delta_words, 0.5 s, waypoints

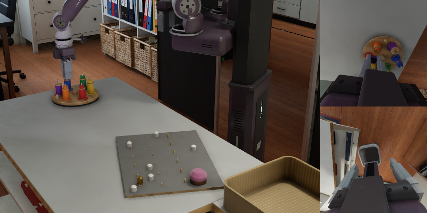R 24 572 2294, 0 100 0, 50 0 86, 94. L -380 661 1869, 1 100 0, -50 1 87, 18. Base. Camera 789, 0 39 92, 100 1 0

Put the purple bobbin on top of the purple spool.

R right 0 tipaway 0 L left 56 down 17 away 59 cw 14 close 18 B500500500
